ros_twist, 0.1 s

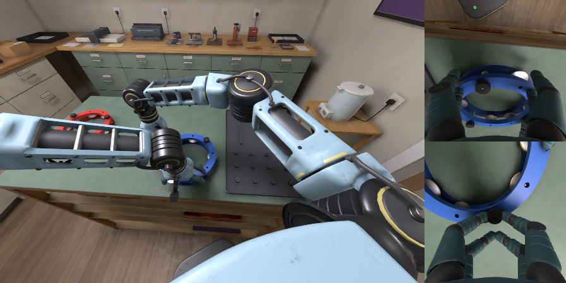R 544 -13 55, 0 0 -100, -39 92 0, 17, tips 18 -17 131, 19 16 130, -19 6 127, -19 -6 127. L 368 -50 47, 20 -9 -98, 43 90 0, 112, tips 19 66 131, 19 -66 131, -19 -66 131, -19 66 131. Base. Head -26 49. Camera 121 -34 495, 59 -29 -76, -44 -90 0

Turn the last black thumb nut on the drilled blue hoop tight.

right_twist: {linear: {x: -0.003, y: -0.035, z: -0.002}, angular: {x: -0.01, y: 0.00, z: -1.73}}
right_gripper: {position: 0.002}
right_thumb: {thumb_x: 0.000, thumb_y: 0.000, thumb_z: 0.000}
right_index: {index_x: 0.000, index_y: 0.000, index_z: 0.000}
right_middle: {middle_x: 0.000, middle_y: 0.000, middle_z: 0.000}
right_ring: {ring_x: 0.000, ring_y: 0.000, ring_z: 0.000}
left_twist: {linear: {x: 0.000, y: 0.000, z: 0.000}, angular: {x: 0.00, y: 0.00, z: 0.00}}
left_gripper: {position: 0.112}
left_thumb: {thumb_x: 0.000, thumb_y: 0.000, thumb_z: 0.000}
left_index: {index_x: 0.000, index_y: 0.000, index_z: 0.000}
left_middle: {middle_x: 0.000, middle_y: 0.010, middle_z: 0.014}
left_ring: {ring_x: 0.000, ring_y: 0.000, ring_z: 0.000}
cmd_vel: {linear: {x: 0.000, y: 0.000}, angular: {z: 0.00}}
head: {pan: 0.00, tilt: 0.00}
